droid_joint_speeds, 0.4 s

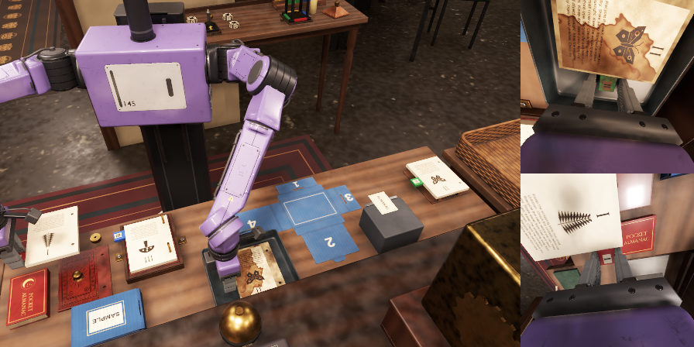R joints 99 55 77 94 63 101 -98, 538 -282 108, 0 0 -100, 96 27 0, 27. L joints 115 19 30 79 -31 -59 -28, 576 199 16, 0 0 -100, 97 24 0, 40. Torso joints 709. Base. Camera 1093 242 869, -72 5 -69, 7 100 0

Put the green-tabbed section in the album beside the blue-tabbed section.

[0.00, 0.00, 0.00, 0.01, 0.00, 0.00, 0.00, 1.00, 0.21, 0.04, 0.02, 0.09, 0.11, -0.17, 0.04, 0.57, 0.000, 0.000, 0.000, 0.000]
